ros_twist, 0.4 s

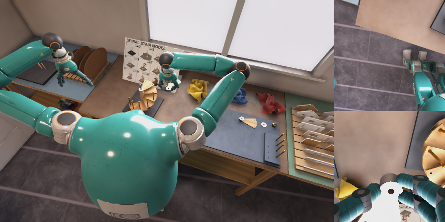R 386 -134 250, 20 -3 -98, 18 98 1, 18, tips 0 -18 145, 12 16 147, -12 18 146. L 322 331 326, 0 1 -100, 0 -100 -1, 126, tips 0 75 145, 12 -74 147, -12 -74 147. Base. Camera -289 -164 992, 57 3 -82, 6 -100 0

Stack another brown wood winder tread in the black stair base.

right_twist: {linear: {x: 0.071, y: 0.257, z: 0.072}, angular: {x: 0.01, y: 0.00, z: 0.80}}
right_gripper: {position: 0.003}
right_thumb: {thumb_x: 0.000, thumb_y: 0.000, thumb_z: 0.000}
right_index: {index_x: 0.000, index_y: 0.000, index_z: 0.000}
right_middle: {middle_x: 0.000, middle_y: 0.000, middle_z: 0.000}
left_twist: {linear: {x: 0.000, y: 0.000, z: 0.000}, angular: {x: 0.00, y: 0.00, z: 0.00}}
left_gripper: {position: 0.126}
left_thumb: {thumb_x: 0.000, thumb_y: 0.000, thumb_z: 0.000}
left_index: {index_x: 0.000, index_y: 0.000, index_z: 0.000}
left_middle: {middle_x: 0.000, middle_y: 0.000, middle_z: 0.000}
cmd_vel: {linear: {x: 0.000, y: 0.000}, angular: {z: 0.000}}
